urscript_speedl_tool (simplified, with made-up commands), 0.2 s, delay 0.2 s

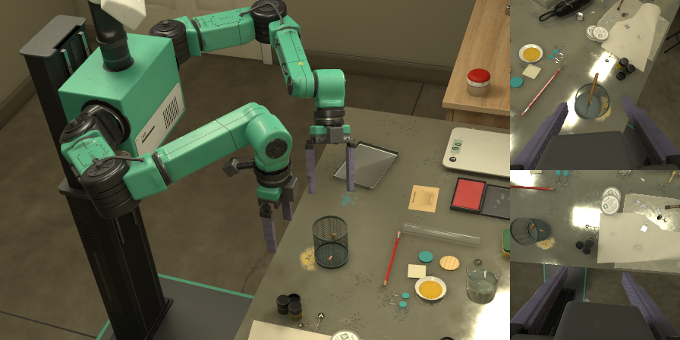R -62 1071 1063, 0 100 0, -36 0 -93, 80. L 50 1169 1284, -5 80 -60, -94 -25 -25, 80. Camera 2118, -7 65 76, 99 10 0

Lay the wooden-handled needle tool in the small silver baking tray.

right: speedl(in_tool([0.000, 0.000, 0.000, 0.00, 0.00, 0.00]), a=5)
right: rq_move(0)
left: speedl(in_tool([0.026, 0.009, 0.027, 0.16, -0.12, 0.44]), a=5)
left: rq_move(0)
